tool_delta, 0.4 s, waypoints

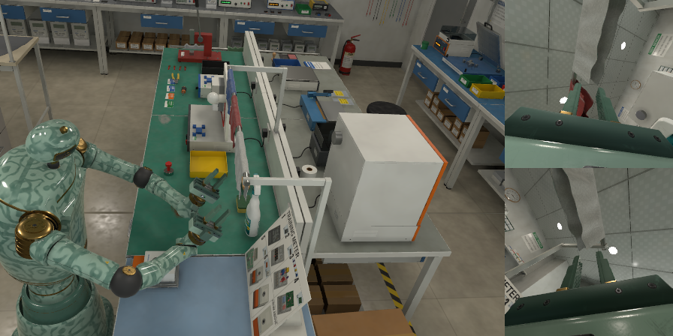R -9 952 1067, 57 -82 6, -81 -57 -11, 27. L -32 957 1276, 57 -82 6, 82 57 9, 29. Base. Camera 2107, 6 58 81, 100 -9 0

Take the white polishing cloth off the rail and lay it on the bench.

R506491566499499500500 L494505563 B500500500
